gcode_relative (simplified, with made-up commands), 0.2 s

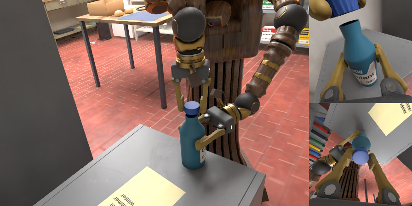R 542 -225 198, 0 0 -100, -38 -92 0, 39. L 543 -230 98, 37 -92 -13, -93 -37 0, 67. Camera 1076 -342 536, -86 3 -51, 10 99 -11

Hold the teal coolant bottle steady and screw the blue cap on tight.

T1 G91 G1 X0.1 Y0.1 Z-1.2 A0.0 B0.0 C0.0 S29.4
T2 G91 G1 X0.0 Y0.0 Z0.0 A0.0 B0.0 C0.0 S60.7
